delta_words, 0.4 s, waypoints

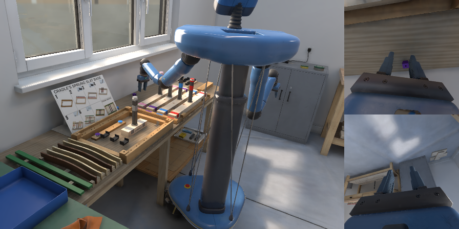R 813 637 1892, 36 81 45, -78 0 62, 44. L -196 727 2064, -8 99 6, -71 -2 -70, 42. Base. Camera 790, 3 41 91, 100 -7 0

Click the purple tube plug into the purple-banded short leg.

R right 0 L left 59 down 10 away 24 tipaway 3 ccw 18 tipleft 2 B500500500
